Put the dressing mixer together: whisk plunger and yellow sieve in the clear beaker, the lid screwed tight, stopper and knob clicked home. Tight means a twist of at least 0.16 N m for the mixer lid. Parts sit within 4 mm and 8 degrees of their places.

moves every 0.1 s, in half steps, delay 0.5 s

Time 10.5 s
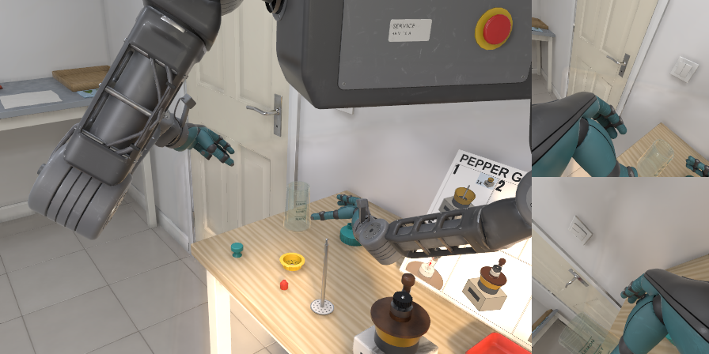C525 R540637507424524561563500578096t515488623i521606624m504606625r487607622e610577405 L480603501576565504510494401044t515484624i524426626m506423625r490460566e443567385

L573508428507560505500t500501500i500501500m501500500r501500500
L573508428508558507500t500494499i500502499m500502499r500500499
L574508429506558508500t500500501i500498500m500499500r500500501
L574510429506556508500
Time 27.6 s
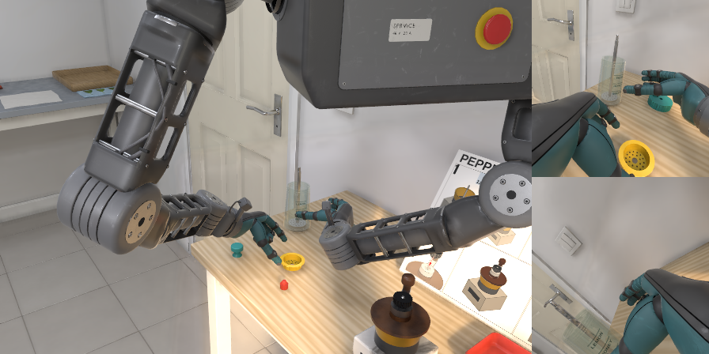C525 R532638507443524579581500559091t515494624i521599626m504601625r488600622e598579412 L510650478566574490484500401051t515498625i516408626m506457575r490459566e453572383

R485506524e489500540 L502502499
R490504515e493500526 Lm499500500
R497502506
R499502503
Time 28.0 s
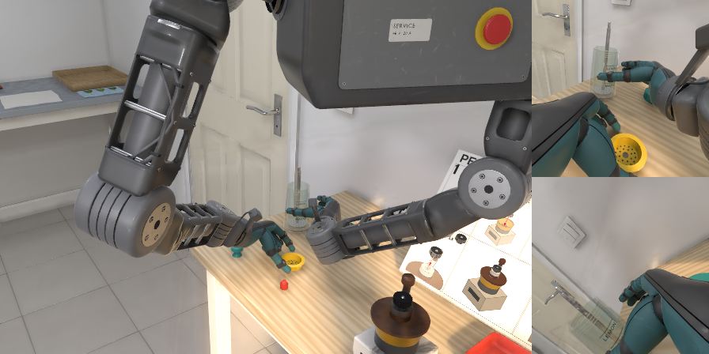C525 R526641515443524579581500559085t515499625i521597626m504599625r488599622e594581424 L515655477566574490484500401046t515496624i516412625m506457574r490459566e457574385

hold
hold
Lt500496500i501505500
hold
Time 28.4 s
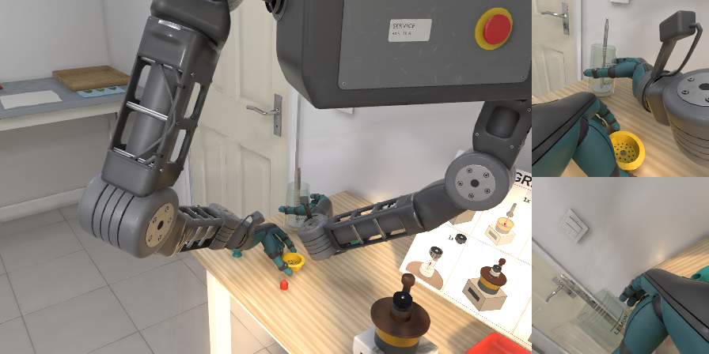C525 R522642520443524579581500559088t515495624i521598625m504599625r488599622e592581433 L516656477566575490484500401047t515496624i515410625m507457574r490459566e458574385

Lt500496500i500505500
Lt500496500i500505500
Lt500496500i500505500
Lt500496500i500505500
Lt500496500i500505500
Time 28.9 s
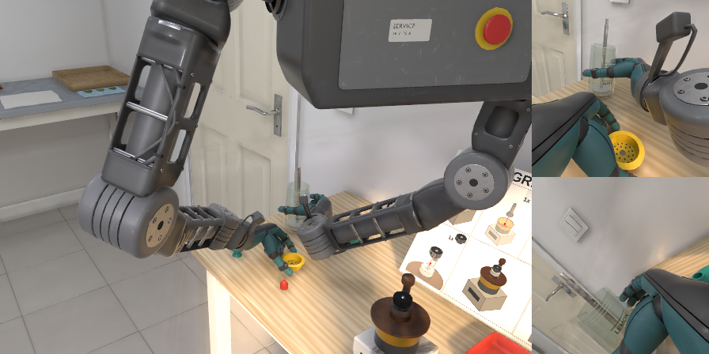C525 R522642521443524579581500559088t515495624i521598625m504599625r488599622e591581433 L516656477566575490484500401046t515495624i515412625m506457574r490459566e458574385

Lt500501500i500501500
Lt500499500i500502500m500500499r500500499
Lt500498500m501500498r500500498
Lt500496500i500503500m501500497
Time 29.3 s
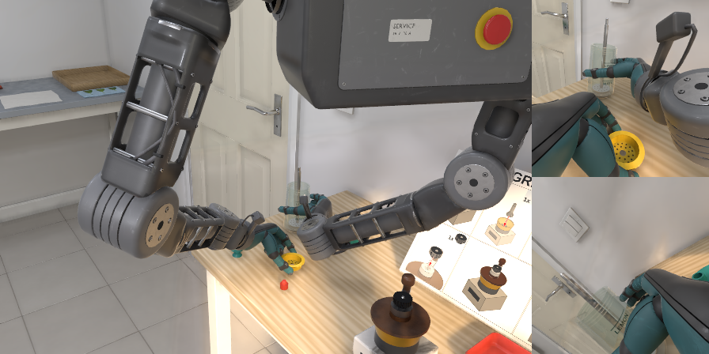C525 R522642521443524579581500559088t515495624i521598625m504599625r488599622e591581433 L516656477566575490484500401037t515490624i515419625m506457574r490459566e458574385

Lr500500498
Lm500500498
Lt500497500i500503500
Lr500500499
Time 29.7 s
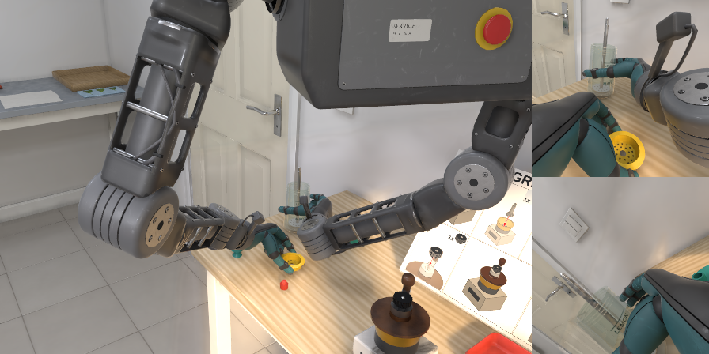C525 R522642521443524579581500559088t515495624i521598625m504599625r488599622e591581433 L516656477566575490484500401035t515489625i515421625m506457574r490459566e458574385

hold
L500498500
L500492500
L496480502
L491468505
L481454512
L476440519
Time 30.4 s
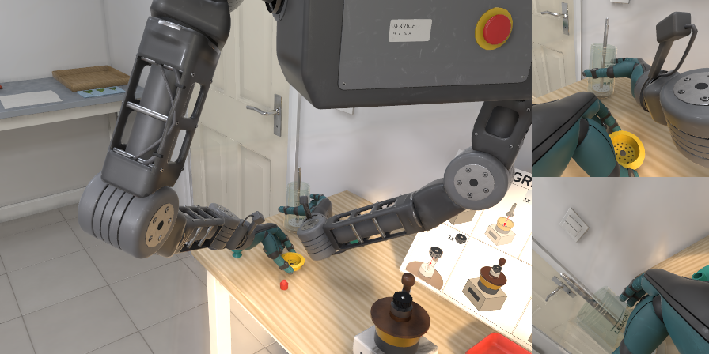C525 R522642521443524579581500559088t515495624i521598625m504599625r488599622e591581433 L516656477566575490484500401034t515488625i515422626m507457570r490459562e458574385

L471428531
L471422543
L475418552
R500500500 L483416559
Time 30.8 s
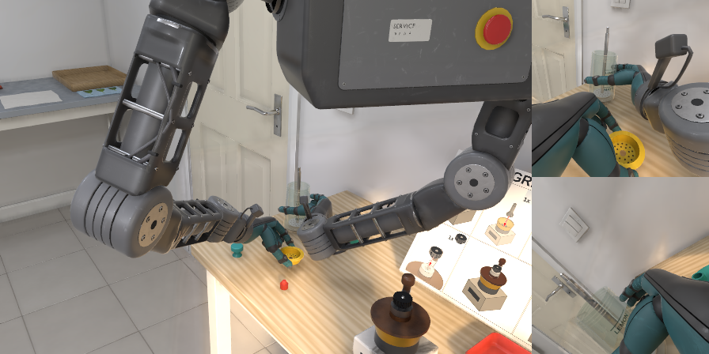C525 R522642521443524579581500559088t515495624i521598625m504599625r488599622e592581433 L515651477566575490484500401034t515488625i515422626m507457570r490459562e456573384

L492418563
L500422568
L508426570
L517432575
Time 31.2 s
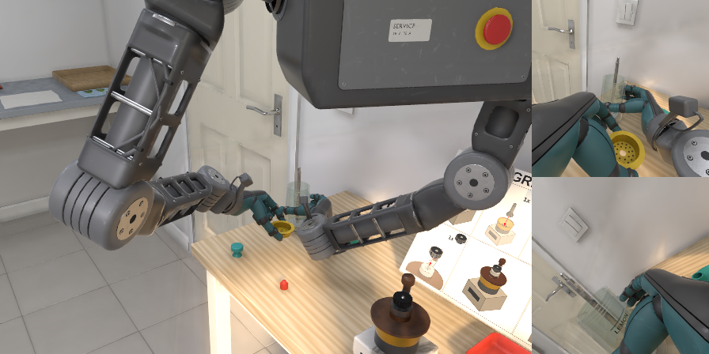C525 R522642521443524579581500559088t515495624i521598625m504599625r488599622e592581433 L509636485566575490484500401034t515488625i515422626m507457570r490459562e449571384

L527442576
L536456576
L542476566
L543492556
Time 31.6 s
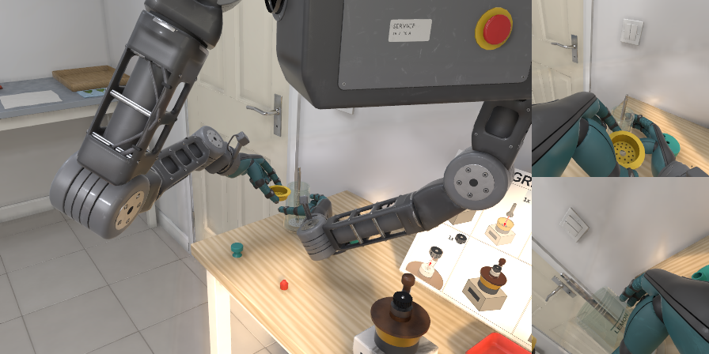C525 R522642520443524579581500559088t515495624i521598625m504599625r488599622e591581433 L507619498566575490484500401034t515488625i515422626m507457570r490459562e446571392

L537506539
L526512527
L513514511
L505510504
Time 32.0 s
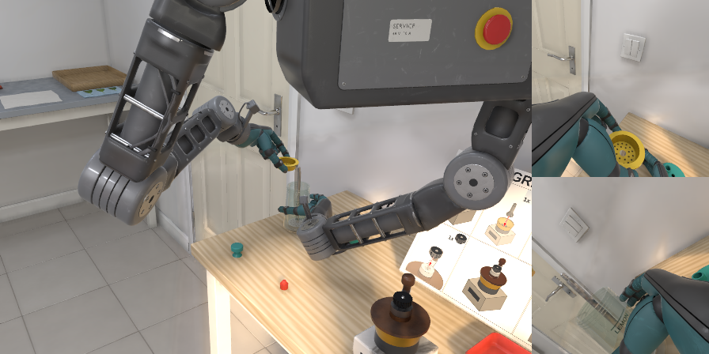C525 R522642521443524579581500559088t515495624i521598625m504599625r488599622e591581433 L513609514566575489484500401034t515488625i515422626m507457570r490459562e449575407

L502506499
hold
hold
hold
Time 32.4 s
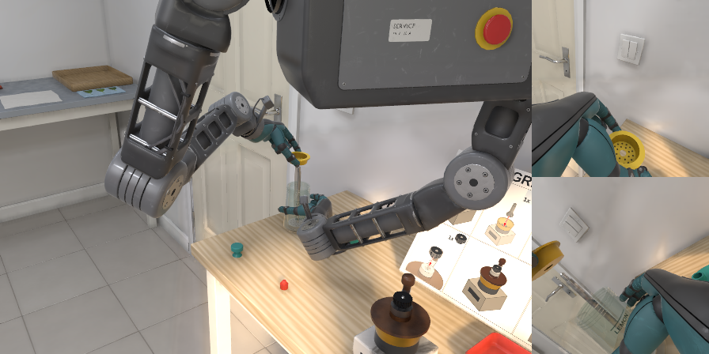C525 R522642521443524579581500559088t515495624i521598625m504599625r488599622e591581433 L520609521566575489484500401034t515488625i515422626m507457570r490459562e455577416

Rt500506500i500494500m500495500r500495500
hold
Rt500506500i500494500m500495500r500495500
Rt500506500i500494500m500495500r500495500
Rt500506500i500494500m500495500r500495500
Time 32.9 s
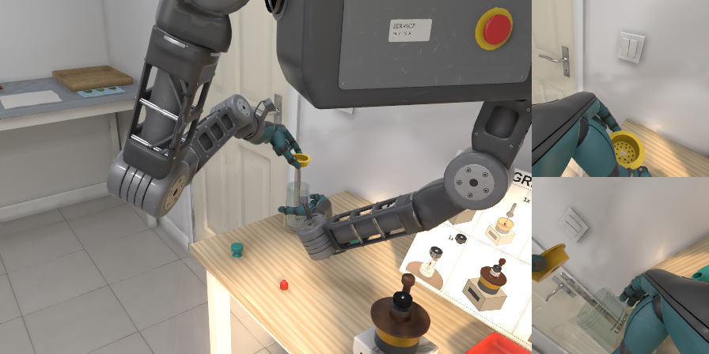C525 R522642520443524579581500559088t515495624i521598625m504599625r488599622e591581433 L520611521566575490484500401034t515488625i515422626m507457570r490459562e456577417

Rt500506500i500494500m500495500r500495500
Rt500505500i500494500m500495500r500495500
Rt500505500i500494500m500495500r500495500
Rt499500500i500499500m500495500r500495500
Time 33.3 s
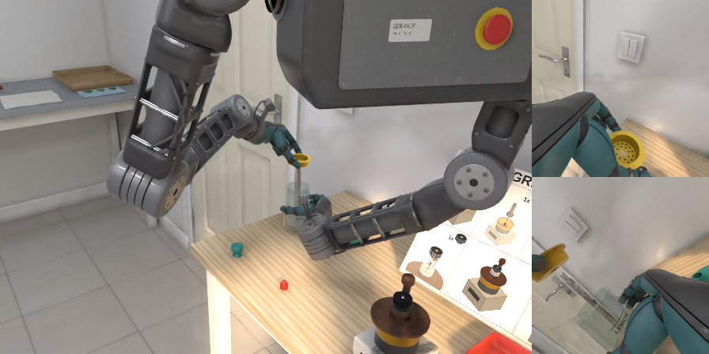C525 R522642520443524579581500559075t515502624i521591625m504593625r488593622e591581433 L520611521566575490484500401034t515488625i515422626m507457570r490459562e456577417

Rm500495500r500495500
Rt500504500i500498500m500499500r499500500
Rt501512500i500494500m500499500r500499500
Rt501519499i500491500m500498500
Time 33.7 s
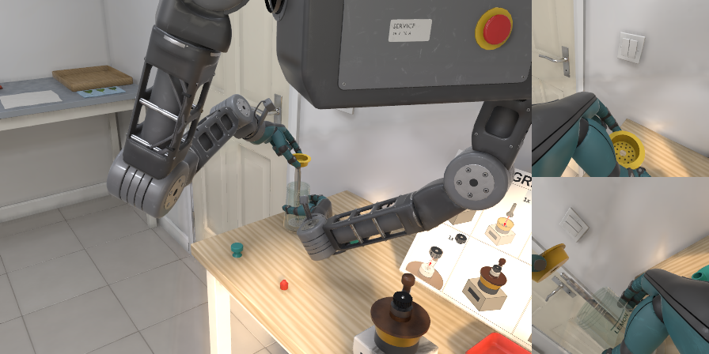C525 R522642520443524579581500559062t515508624i521584625m504586625r488587622e591581433 L520611521566575490484500401034t515488625i515422626m507457570r490459562e456577417

Rt501519498i500490499m500496499r500498500
Rt501519498i500489499m500494499
Rr500497500
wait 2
L500502504498500496500
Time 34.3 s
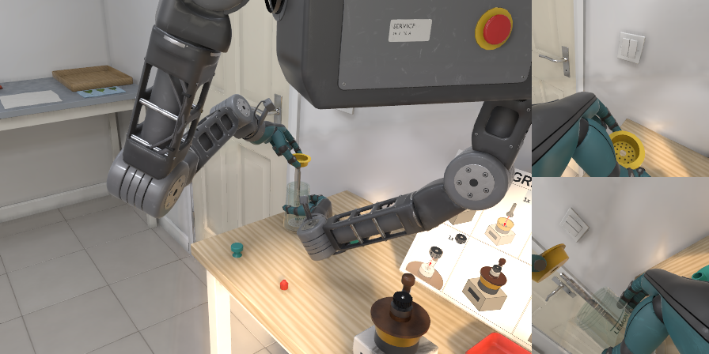C525 R522642520443524579581500559060t515509624i521583625m504584625r487585622e591581433 L520611521566575490484500401034t515488625i515422626m507457570r490459562e456577417

L501506506497500495500
L501512506497500495500
L499518503
L498522501
L500526500
L501534497
L501542497
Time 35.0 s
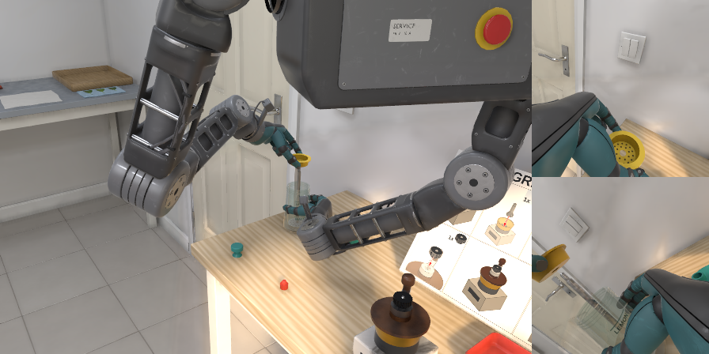C525 R522642520443524579581500559059t515510624i521583625m504584625r487585622e591581433 L520611522567574489484500401034t515488625i515422626m507457570r490459562e456577417

L499544498
L500540500
L500532500
L500522500
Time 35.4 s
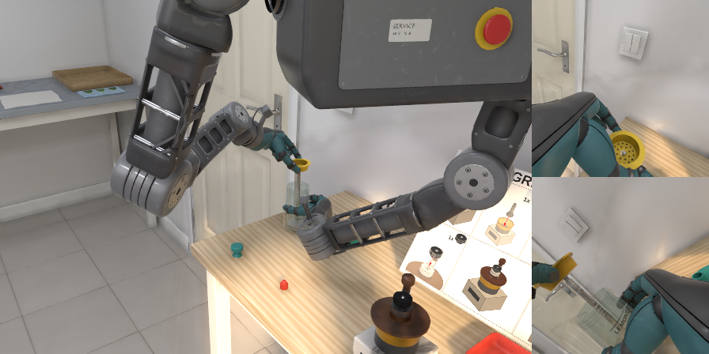C525 R522642520443524579581500559059t515510624i521583625m504584625r487585622e591581433 L520616522568572488484499401034t515488625i515422626m507457570r490459562e457577418

L498516501
L498510501
L500506500
hold
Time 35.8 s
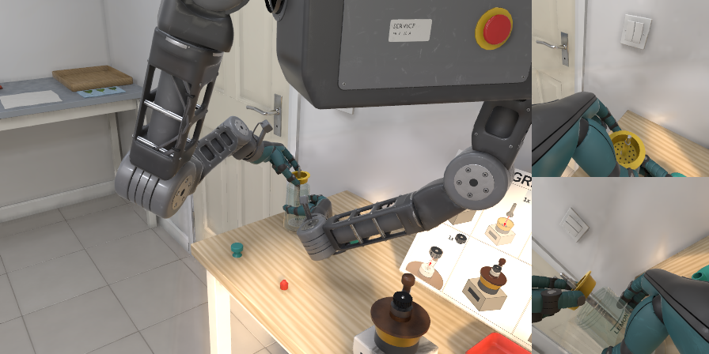C525 R522642520443524579581500559059t515510624i521583625m504584625r487585622e591581433 L520624522568572488484499401034t515488625i515422626m507457570r490459562e459578418

hold
L500502500498500501500
hold
hold
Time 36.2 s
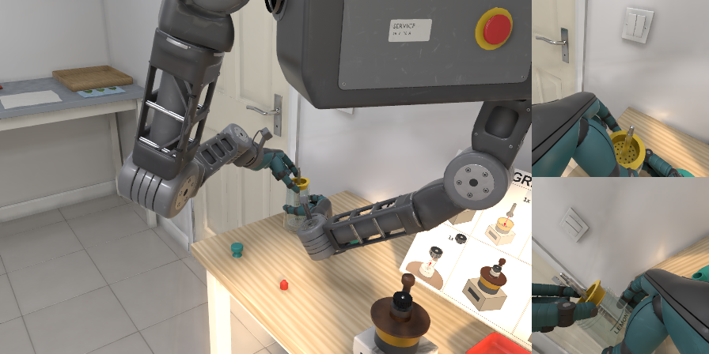C525 R522642520443524579581500559059t515510624i521583625m504584625r487585622e591581433 L520628522568572488484499401034t515488625i515422626m507457570r490459562e460578418

Lt498498500i500502500
Lt499499500i500501500
Lt500501500i500499500
Lt500503500i500497500
Lt500505500i500495500
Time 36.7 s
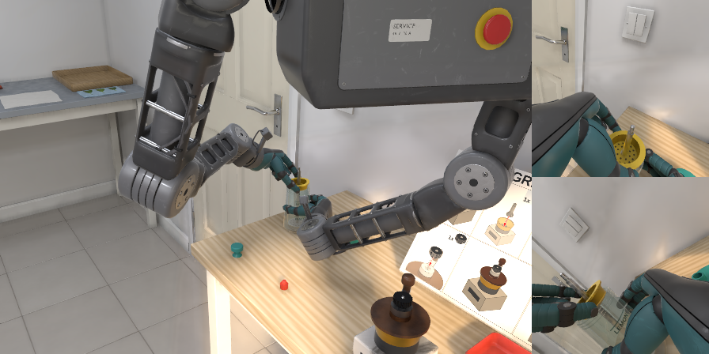C525 R522642520443524579581500559059t515510624i521583625m504584625r487585622e591581433 L520628522568572488484498401034t516489625i515422626m507457570r490459562e460578419

Rt500518498i499489499r501497500 Lt500510500i500488500m500500502r500500502
Lt500506500i500490500m500500503r500500503
Lt500502500i500494500
Li500499500m500500502r500500502
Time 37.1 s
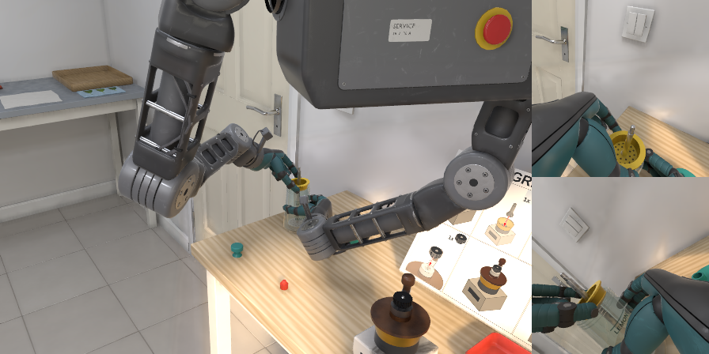C525 R522642520443524579581500559059t515510624i521583625m504584625r487585622e591581433 L520628522568572488484498401036t516490625i515421626m507457570r490459562e460578419

hold
hold
L497496499t500508500i500493500
L496492500
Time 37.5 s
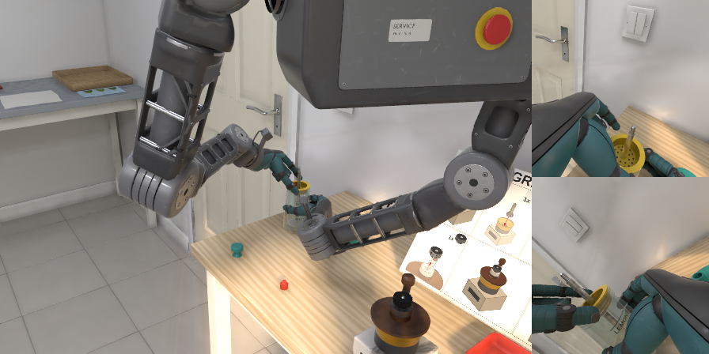C525 R522642520443524579581500559059t515510624i521583625m504584625r488585622e591581433 L520628522568573488484498401049t516497625i515409626m507457573r490459565e460578418

L488484502
L481474503
L477462503501500502500e486496496
L480452501502502504500
L494446497503504510500
L511444492506506515500
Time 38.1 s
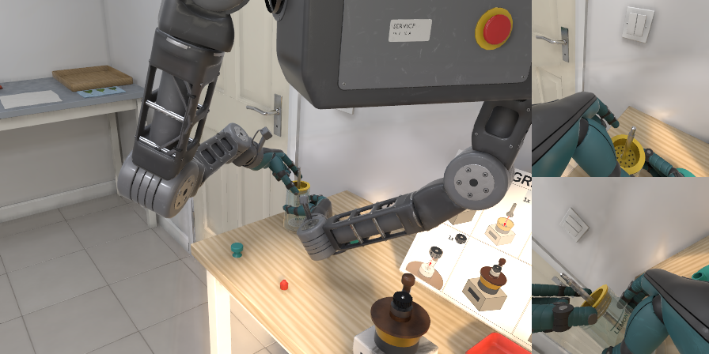C525 R522642520443524579581500559059t515510624i521583625m504584625r488585622e591581433 L520627522568572488484498401058t515503625i515403626m506457574r490460566e459578418

L544452481507508521500
L567462473507510526500
L587478468508510528500
L593496467509510529500
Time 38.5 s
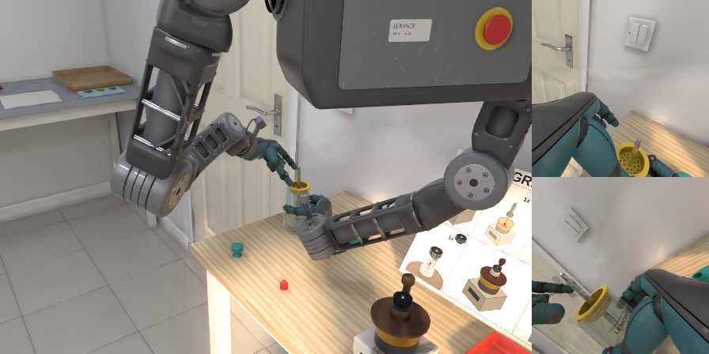C525 R522642520443524579581500559059t515510624i521583625m504584625r488585622e592581433 L516620522567573488484499401060t515505625i515402626m506457574r490460566e456577418

L597516465510510531500
L593532467511512533500
L585552469511512533500
L576568473510512531500e539506518
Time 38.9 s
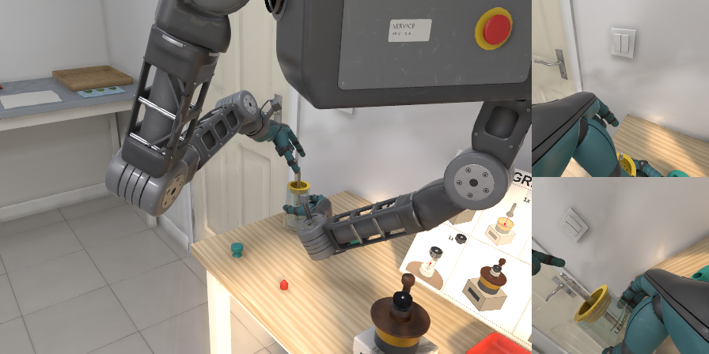C525 R522642520443524579581500559059t515510624i521583625m504584625r488585622e592581433 L521612520557581488480500402060t515505625i515402626m506457574r490460566e456577418

L563580478510510531500e531502520
L546586485511510530500
L534580487510510527500
L522568491507508521500
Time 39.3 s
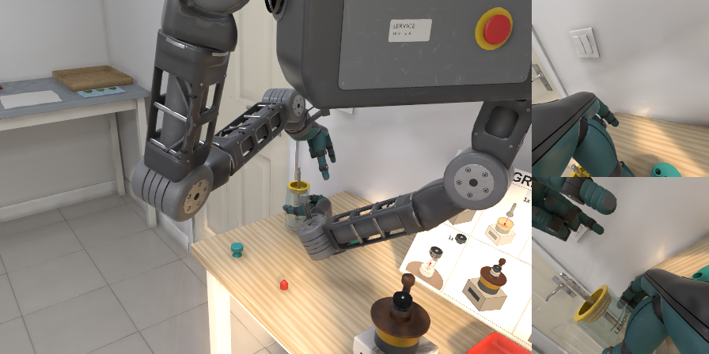C525 R522642520443524579581500559059t515510624i521583625m504584625r488585622e591581433 L541613512535593491471502404060t515505625i515402626m506457574r490460566e466580419

L512548496505506513500
L505530497502504508500
L500514500
L500504500501500502500
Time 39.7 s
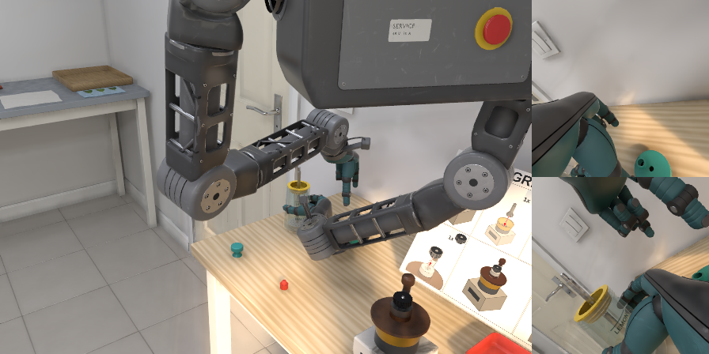C525 R522642520443524579581500559059t515510624i521583625m504584625r488585622e591581433 L554629508512599496464501407060t515505625i515402626m506457574r490460566e475581422

hold
hold
hold
Li501499500m499500505
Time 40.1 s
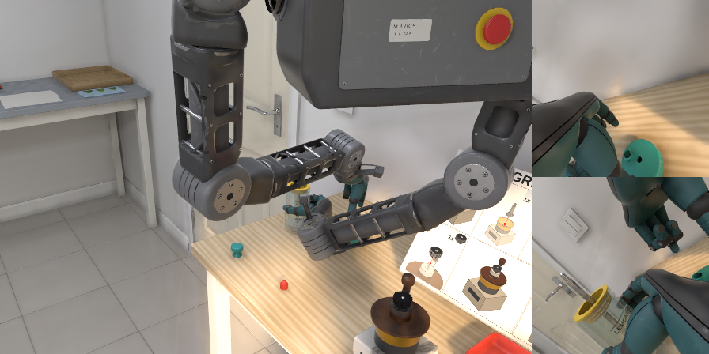C525 R522642520443524579581500559059t515510624i521583625m504584625r488585622e591581433 L556640506501600500459500409060t515505625i515402626m506457574r490460566e479581423

Lt500503499i504496499m499495522
Lt500506499i507494499m498473543
Lt500507499i507494499m499448544
Li505496499m500449526
Lm503463507
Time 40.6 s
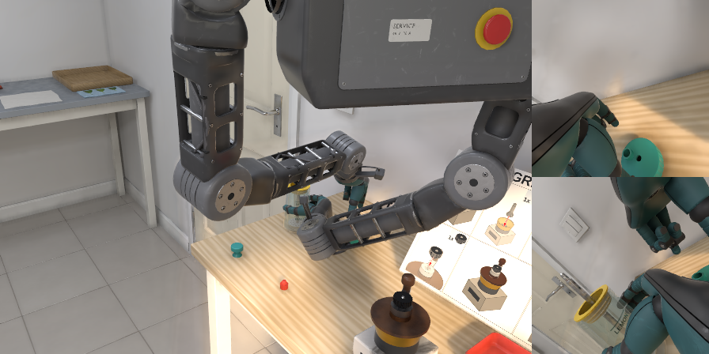C525 R522642520443524579581500559059t515510624i521583625m504584625r488585622e591581433 L556641506500600500459500409060t515505625i515402626m506457574r490460566e480581423

Lm502483500
hold
hold
hold
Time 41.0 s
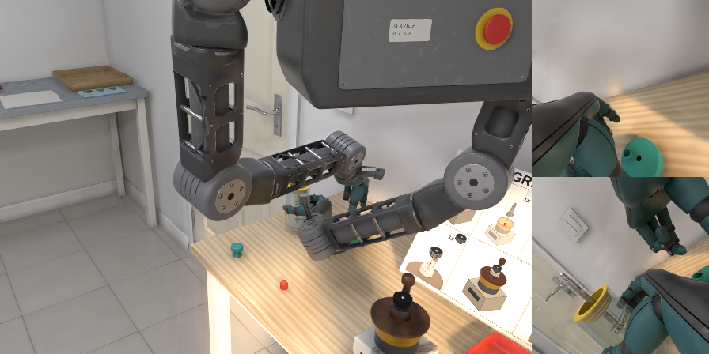C525 R522642520443524579581500559059t515510624i521583625m504584625r488585622e591581433 L556641506500600500459500409074t515509624i520397625m504443610r490460566e480581423

L501508502t499492501i500506501m500504499
L501518502i500508501
L504532503t500494501i500506501m500505500
L504542503t500497501m500501501
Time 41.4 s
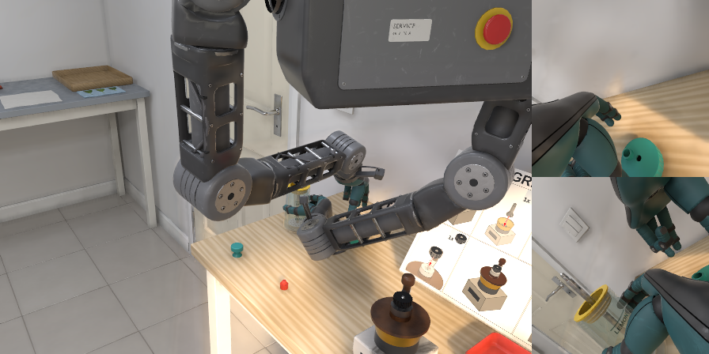C525 R522642520443524579581500559059t515510624i521583625m504584625r488585622e591581433 L556641506500600500459500409096t516512623i524394624m506394626r490460566e480581423

L504546503t501500500m500504500
L501544502m500503500
L500536500t500501500
L500528500
L500518500
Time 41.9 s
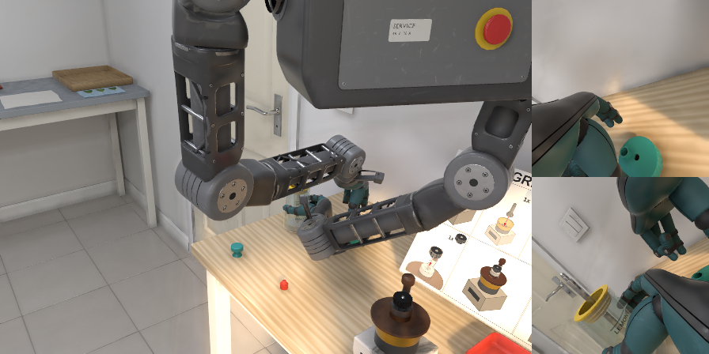C525 R522642520443524579581500559059t515510624i521583625m504584625r488585622e591581433 L556644507500600500459500409089t515504624i524402625m506398625r490460566e481581423

L500510500
L500504500
L500502500
hold
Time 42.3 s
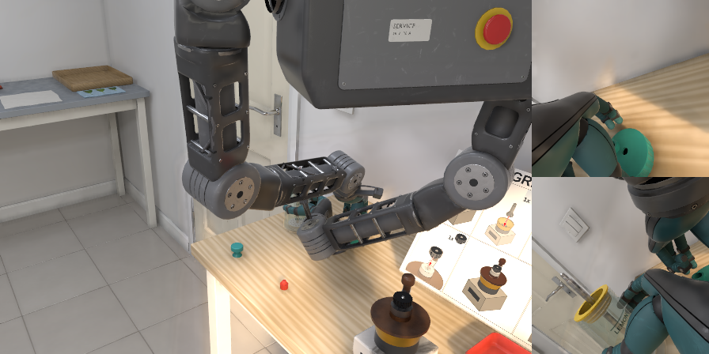C525 R522642520443524579581500559059t515510624i521583625m504584625r488585622e591581433 L557653507500600500459500409087t516504624i524402625m506402625r490460566e483581424

hold
Lt500496500i500505500m500505500
hold
Lt500496500i500505500m500505500
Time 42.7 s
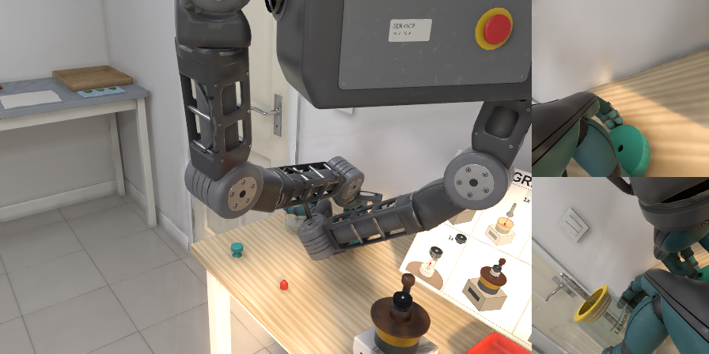C525 R522642520443524579581500559059t515510624i521583625m504584625r488585622e591581433 L557656507500600500459500409087t515505625i524402625m506402625r490460566e484581424

Lt500497500i500505500m500505500
Lt500496500i500505500m500505500
Li500505500m500505500
Lt499497500i500505500m500505500
Rr499497500 Lt499497500i500505500m500505500
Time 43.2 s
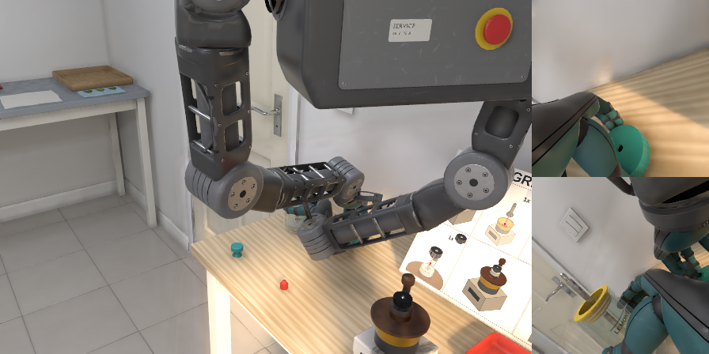C525 R522642520443524579581500559059t515510624i521583625m504584625r488585622e591581433 L557656507500600500459500409080t515501625i524406625m506406625r490460566e484581424

Lt500497500i500505500m500505500
Lt500501500i500505500m500505500
Lt500498500i500501500m500501500
Lt500490500i500502500m500502499r500500498
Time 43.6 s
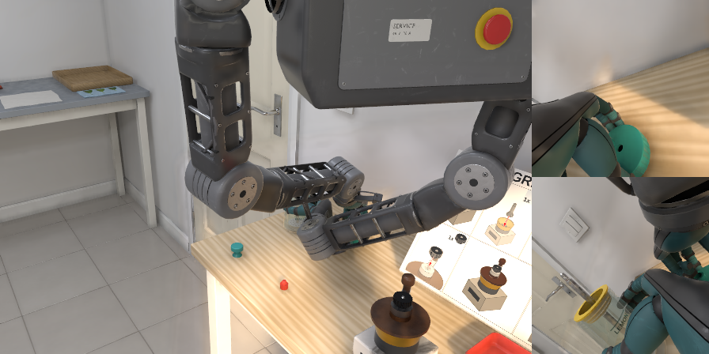C525 R522642520443524579581500559059t515510624i521583625m504584625r488585622e591581433 L557656507500600500459500409069t515497625i524413625m506412625r490460566e484581424

Lt501483500i499504500m500504499r500500497
Li499506500m500506499
Lt501485500i499509500m500508499r500500497
Lm500509499r500500497
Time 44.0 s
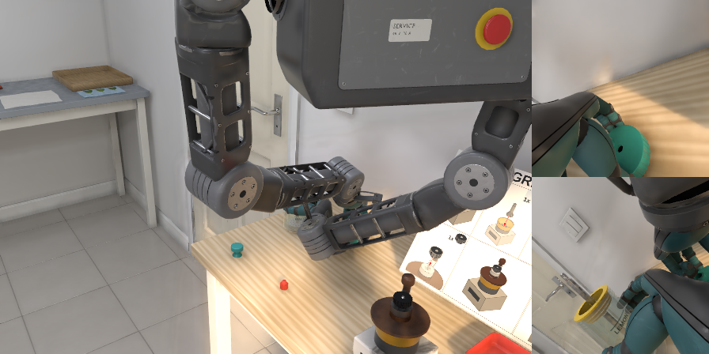C525 R522642520443524579581500559059t515510624i521583625m504584625r487585622e591581433 L557656507500600500459500409065t515497625i524417625m506417625r490460566e484581424

hold
Lm500508499r500500497
hold
hold
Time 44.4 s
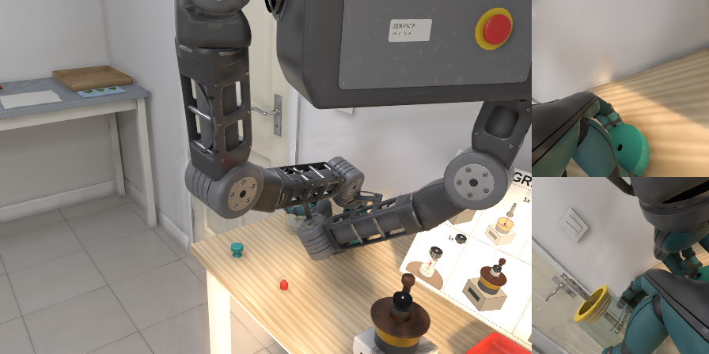C525 R522642520443524579581500559059t515510624i521583625m504584625r487585622e591581433 L557656507500600500459500409062t515494625i524416626m506416625r490459563e484581424

L500498500t500485499i499507499m500507499r500499498
L500492500500498500500
L500478500500496500500
L498464501500490500500r500499499
